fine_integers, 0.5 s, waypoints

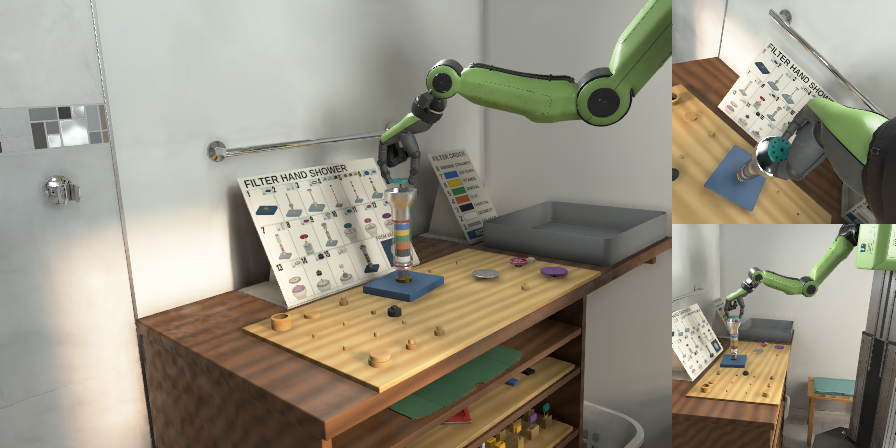R 638 -302 253, 0 0 -100, 92 -40 0, 25, tips 14 18 124, 15 73 125, 7 45 62, -10 43 56. Base. Camera 471 937 427, 24 -95 -21, -97 -23 -6
63836,-30174,25311,-26243,-17235,50,2543,1445,1837,12418,1481,7286,12546,655,4474,6243,-1000,4292,5555,0,0,0

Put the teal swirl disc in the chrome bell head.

63877,-30081,24287,-26207,-17285,38,1010,1589,3033,12237,1635,6072,12304,653,4476,6234,-998,4295,5548,-3,0,0
